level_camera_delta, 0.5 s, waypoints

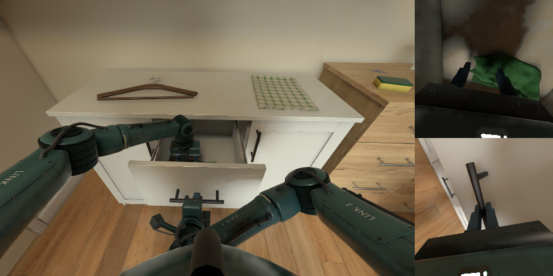R -33 485 258, 4 51 86, 2 -86 51, 12. L -84 542 444, 0 100 1, 100 0 -2, 58. Base. Head 0 41. Camera 1156, 0 66 75, 100 0 0

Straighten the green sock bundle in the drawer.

R500500500500500500488 L509500500499500500459
